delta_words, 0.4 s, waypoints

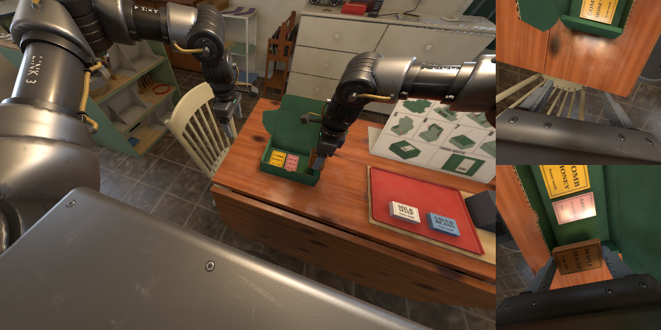R 248 464 366, 0 100 0, 34 0 94, 79. L -50 408 474, 13 99 9, -33 13 -93, 87. Base. Head 20 55. Camera 1319, 0 81 58, 100 0 0

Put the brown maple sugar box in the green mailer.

R left 17 down 7 away 12 tipaway 0 close 6 L right 0
